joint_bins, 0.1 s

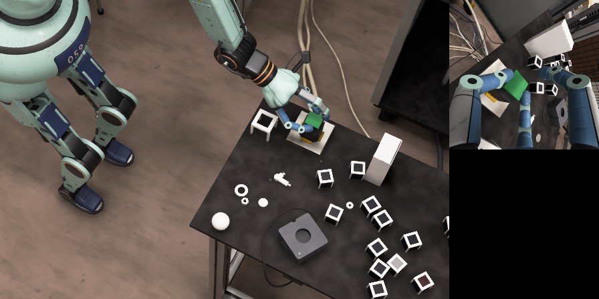R joints -9 49 104 12 -38 58, 665 84 91, 84 2 -55, 26 -90 36, 41, tips 0 -27 146, 28 16 147, -22 15 147. Torso joints 281. Base. Camera 836 -765 1594, -19 40 -90, 89 46 2

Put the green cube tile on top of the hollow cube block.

127 129 127 133 128 126 47 128 128 128 128 128 128 128 128 128 128 128 128 128
